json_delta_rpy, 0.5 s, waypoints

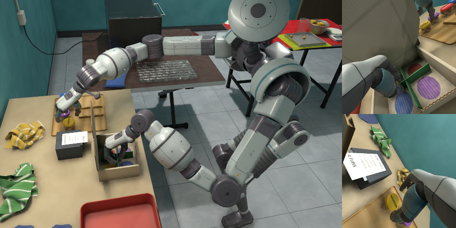R 998 -134 88, 13 -26 -96, 91 41 1, 49, tips 21 11 153, 21 105 155, 9 54 93. L 780 149 43, 0 3 -100, -100 5 0, 0, tips 22 -47 154, 30 -69 154, 5 -67 155. Base. Camera 803 1108 1047, -21 -76 -62, -97 22 5

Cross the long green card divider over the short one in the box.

{"right": {"position": {"x": 0.1, "y": -0.2, "z": -29.2}, "rotation": {"roll": 0.1, "pitch": 0.4, "yaw": -0.1}, "grip": 0.34, "thumb": {"thumb_x": 0.0, "thumb_y": 6.7, "thumb_z": 0.0}, "index": {"index_x": 0.0, "index_y": -3.0, "index_z": 0.0}, "middle": {"middle_x": 0.0, "middle_y": 0.1, "middle_z": -0.2}}, "left": {"position": {"x": 1.0, "y": 0.2, "z": 16.5}, "rotation": {"roll": 0.1, "pitch": 0.0, "yaw": 0.0}, "grip": 0.17, "thumb": {"thumb_x": 0.0, "thumb_y": 9.6, "thumb_z": -0.4}, "index": {"index_x": 0.0, "index_y": -10.8, "index_z": 0.5}, "middle": {"middle_x": 0.0, "middle_y": -10.7, "middle_z": -0.7}}, "base": {"forward": 0.1, "left": -0.4, "turn_left": 0.0}}
